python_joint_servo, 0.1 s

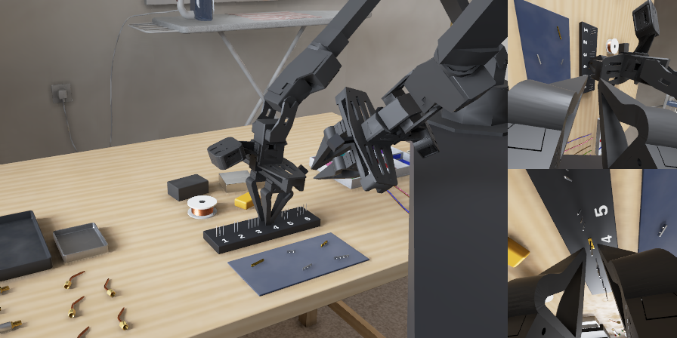R joints 45 43 91 -2 39 1, 411 -128 28, 10 7 -99, -70 71 -2, 16. L joints 76 37 86 -58 40 -26, 309 -58 153, 64 -31 -71, 38 -68 63, 14. Camera 214 667 444, 24 -90 -37, -96 -27 1
right.servo_j([0.780, 0.753, 1.582, -0.028, 0.687, 0.021])
right.gripper.move(0.016)
left.servo_j([1.320, 0.653, 1.499, -1.010, 0.694, -0.449])
left.gripper.move(0.014)

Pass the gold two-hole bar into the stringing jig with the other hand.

right.servo_j([0.780, 0.751, 1.581, -0.028, 0.702, 0.021])
